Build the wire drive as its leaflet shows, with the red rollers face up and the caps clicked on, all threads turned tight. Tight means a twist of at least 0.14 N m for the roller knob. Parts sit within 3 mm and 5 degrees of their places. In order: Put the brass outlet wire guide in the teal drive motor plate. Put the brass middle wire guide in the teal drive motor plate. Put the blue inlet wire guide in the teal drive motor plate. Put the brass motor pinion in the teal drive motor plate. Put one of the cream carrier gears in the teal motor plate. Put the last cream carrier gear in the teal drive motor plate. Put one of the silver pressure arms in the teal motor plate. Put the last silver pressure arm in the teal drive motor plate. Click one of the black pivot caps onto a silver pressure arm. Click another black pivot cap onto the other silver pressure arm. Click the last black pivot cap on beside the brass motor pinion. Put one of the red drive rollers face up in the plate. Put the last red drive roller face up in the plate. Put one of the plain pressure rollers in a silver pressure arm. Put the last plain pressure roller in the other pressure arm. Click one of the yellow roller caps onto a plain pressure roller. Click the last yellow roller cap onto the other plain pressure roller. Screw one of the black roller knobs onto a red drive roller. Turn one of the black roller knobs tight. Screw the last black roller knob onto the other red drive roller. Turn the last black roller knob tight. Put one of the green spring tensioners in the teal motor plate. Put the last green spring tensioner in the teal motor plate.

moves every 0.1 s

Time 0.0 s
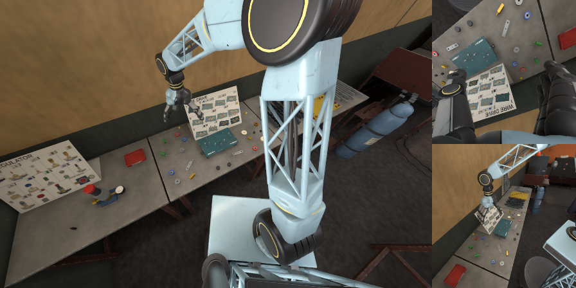C555 R463635389500600500400500507152t500408676i530590678m500590678r470590678e533513314

hold
Ri500503499r500503499
Ri500513494r500513494
Ri500520490r500520490
Ri500527483r500527483
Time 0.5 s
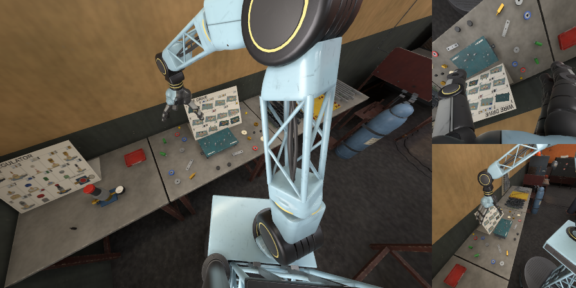C555 R463635389500600500400500507152t500408676i530606671m500590678r470606671e533513314

Ri500521485r500521485
Ri500514489r500514489
Ri500507494r500507494
hold
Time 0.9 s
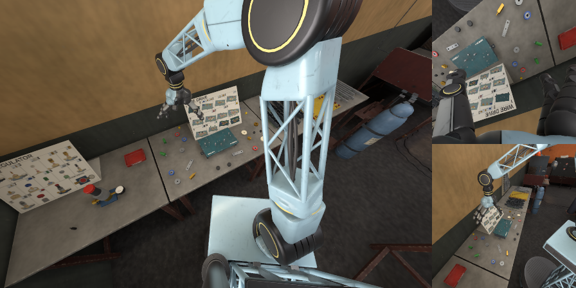C555 R463635389500600500400500507152t500407676i530624657m500590678r470624657e533513314

hold
R500499500t500504500m500497500
R500497500t500507500m500493500
Rt500510500m500490500
Rt500510499m500490499
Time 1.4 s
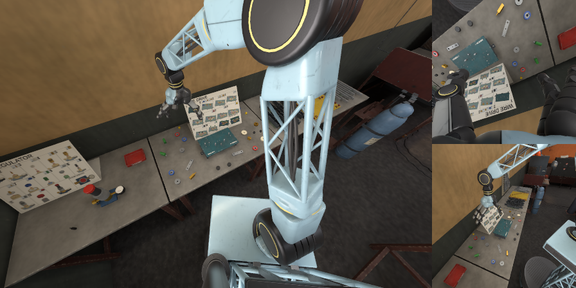C555 R463634389500600500400500507145t500414676i530624657m500583679r470624657e533513314

Rt500509499m500490499
Rt500508500m500490500
Rt500507500m500490500
Rt500506500m500489500
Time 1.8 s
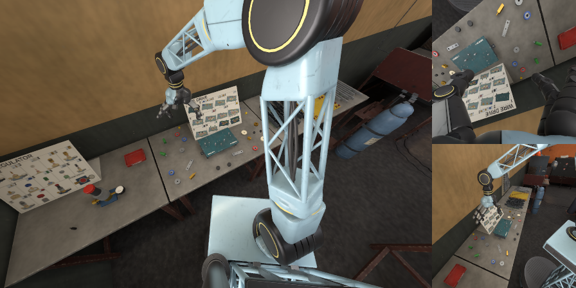C555 R463635389500600500400500507122t500425676i530624657m500570678r470624657e533513314

Rt500507500m500489500
Rt500507500m500489500 B500500498
Rt500508499m500489500 B500500492
Rt500509500m500489500 B500500484
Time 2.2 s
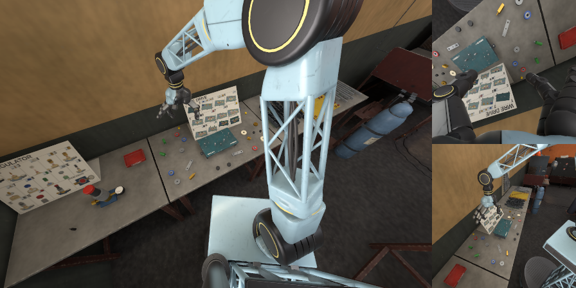C555 R463635389500600500400500507100t500433676i530624657m500556678r470624657e533513314

Rt500509499m500489497 B500500474
R502500501t500509500m500488492 B500500465
Rt500509500m500489488 B500500457
Rt500509500m500490485 B500500450
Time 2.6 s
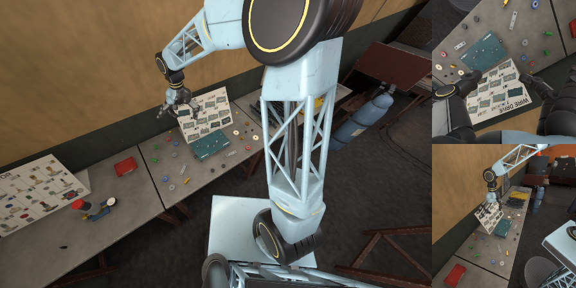C555 R463635390500600500400500507075t500442676i530624657m500540670r470625657e533513314

R501499500t500509499m500490490 B500500443
Rt500510495m500490495 B500500437
Rt500511490m500490499 B500500432
R501500500t500511486m500489500 B500500427
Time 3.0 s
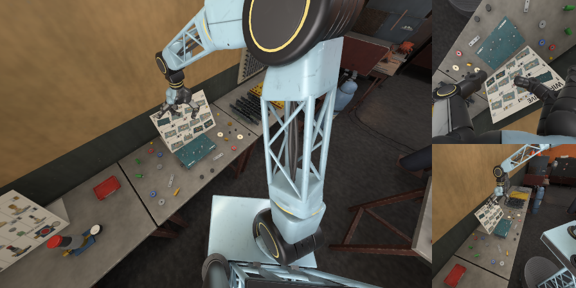C555 R463634390500600500400500507050t500455671i530625657m500528660r470625657e533512314

Rt500510487m500495500 B500500423
Rt500510491m500495500 B500500421
R501500500t500508496m500496500 B500500420
Rt500506499 B500500419
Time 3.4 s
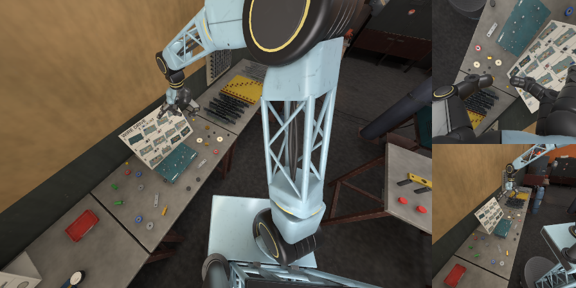C555 R463635390500600500400500507029t500468657i530625657m500521660r470625657e533512314

Rt500505501 B500500420
Rt500506501 B500500422
Rt500505500 B500500424
Rt500505500 B500500427
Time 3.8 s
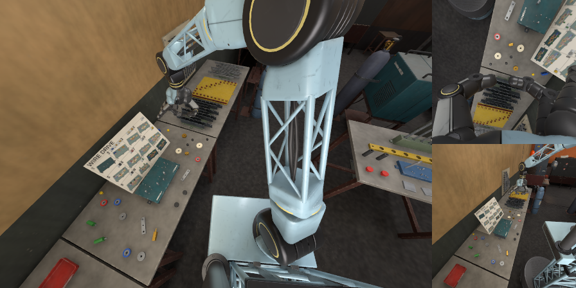C555 R464635390500600500400500507021t500474658i530625657m500519660r470625657e533513314

Rt500505500 B500500432
Rt500501499i500499501m500498499r500499501 B500500438
Rt500503498i500495504m500494497r500495504 B500500445
Rt500502500i500501500m500501500r500501500 B500500451
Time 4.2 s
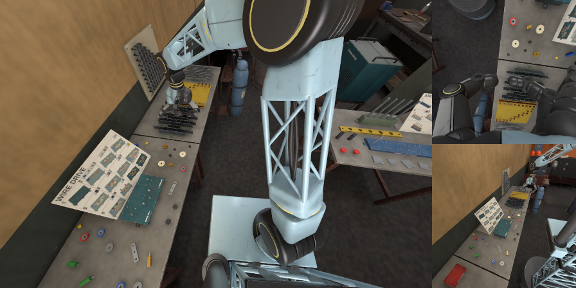C555 R463635390500600500400500507016t500477657i530623658m500517659r470623658e533512314

R499500499m500502501 B500500459
B500500467
B500500476
B500500485
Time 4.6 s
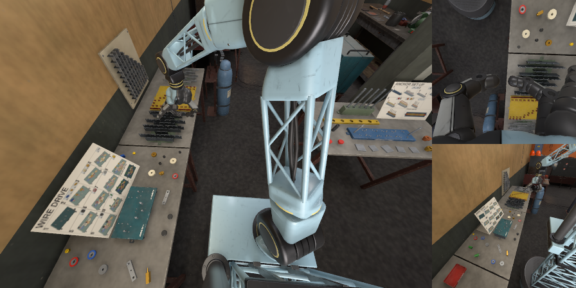C555 R463635389500600500400500507016t500479658i530625657m500518660r470625657e533513314

R499499499 B501500494
B508500502
B521500510
B536501518
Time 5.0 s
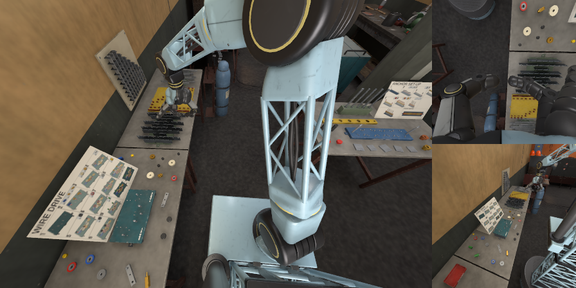C555 R463634390500600501400500507016t500479658i530625657m500518660r470625657e533512315

B548501524
R499501501 B556501526
B560501528
R500500500 B560502529
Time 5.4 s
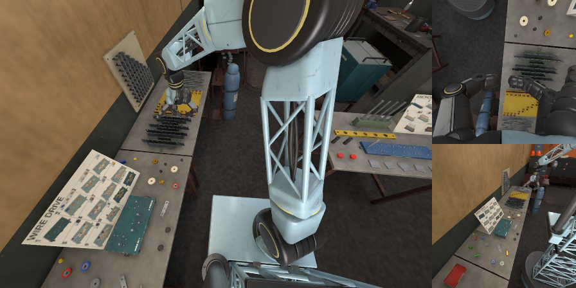C555 R463634389500600500400500507016t500479658i530625657m500518660r470625657e533513314

B555501527
B545501520
B532501515
R501499498 B517500508
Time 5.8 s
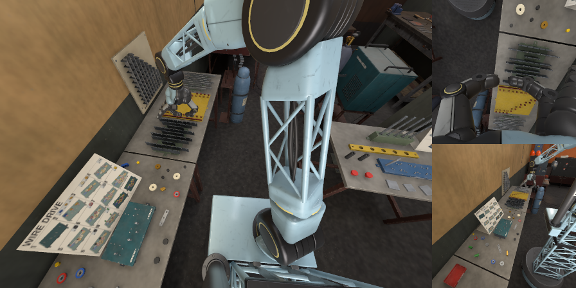C555 R463635389500600500400500507016t500479658i530625657m500518660r470625657e533513313

B505500503
B500500507
B499500516
B499500524
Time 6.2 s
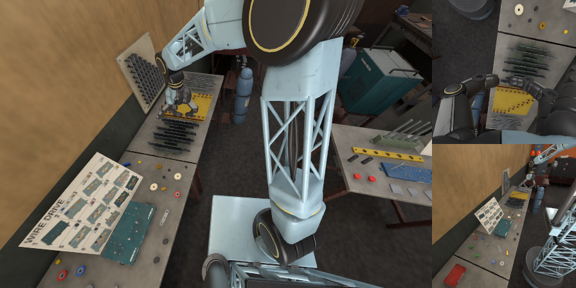C555 R463634389500600500400500507016t500479658i530625657m500518660r470625657e533512314

R499500500 B499500531
B500500538
R499500499 B500500544
B500500550
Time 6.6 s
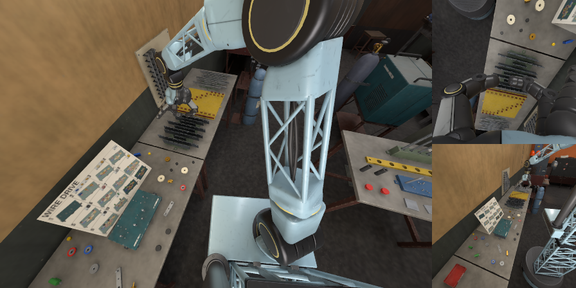C555 R463634389500600500400500507016t500479658i530625657m500518660r470625657e533513314

B500500557
B500500563
B500500567
B500500571
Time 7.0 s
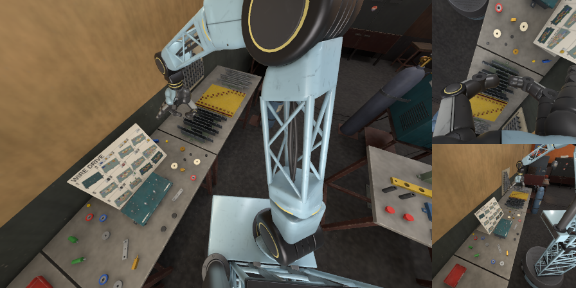C555 R463635389500600500400500507016t500479658i530625657m500518660r470625657e533513314

B500500574
B499500577
R499500499 B499500580
B500500582
